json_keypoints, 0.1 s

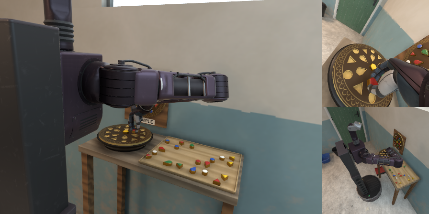R 417 -38 88, 0 -1 -100, 53 85 -1, 17, tips 13 24 104, 20 54 105, 5 54 106, -8 34 48, -18 34 44. Base. Camera -351 -411 422, 92 31 -25, 33 -94 7
{"arm": {"points": [416.5, -36.6, 207.5, 406.7, -53.2, 87.7, 426.3, -21.9, 87.4], "thumb": [12.8, 24.5, 103.9], "index": [19.5, 54.2, 105.3], "middle": [5.3, 53.6, 105.6], "ring": [-8.1, 34.1, 47.9], "little": [-18.0, 33.7, 43.6]}, "base": [0.0, 0.0, 0.000]}

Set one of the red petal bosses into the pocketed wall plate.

{"arm": {"points": [407.3, 20.3, 208.0, 400.6, 11.4, 88.0, 413.1, 29.7, 88.0], "thumb": [14.1, 36.1, 101.0], "index": [18.7, 49.3, 103.5], "middle": [5.1, 46.9, 103.1], "ring": [-8.2, 33.8, 48.5], "little": [-17.7, 33.7, 43.6]}, "base": [-0.1, -0.1, 0.000]}
